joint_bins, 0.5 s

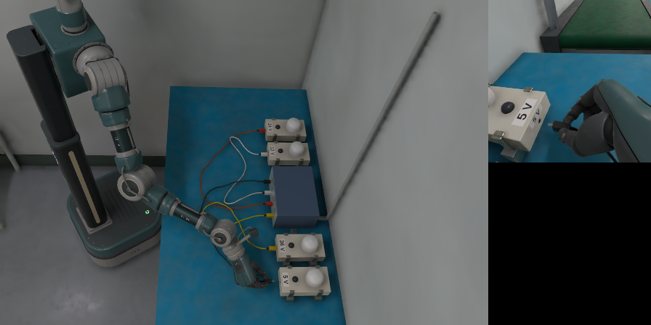R joints -10 36 51 59 -2 -36 99, 249 -824 801, 58 -38 -72, -55 -84 -1, 0, tips 15 38 124, 16 58 125, 6 46 63, -10 43 56, -22 41 51. Torso joints 749. Base. Camera -192 -1138 2224, 37 43 -82, 83 -55 9

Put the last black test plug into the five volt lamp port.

139 139 120 113 128 121 124 0 128 128 128 128 128 128 128 128 128 128 128 128 128 128 128 128 128 128 128
